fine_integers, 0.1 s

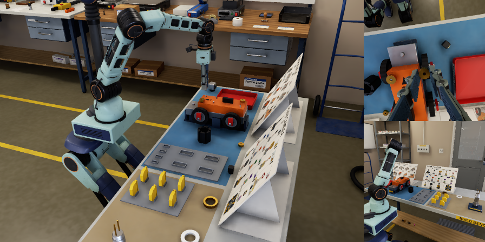R 418 252 163, 2 0 -100, -12 99 -1, 23. Base. Camera 883 -1155 848, -33 79 -51, 93 37 -3
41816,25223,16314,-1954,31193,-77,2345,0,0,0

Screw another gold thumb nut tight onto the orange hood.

42397,22651,16550,-8441,30147,-92,0,12,4,0
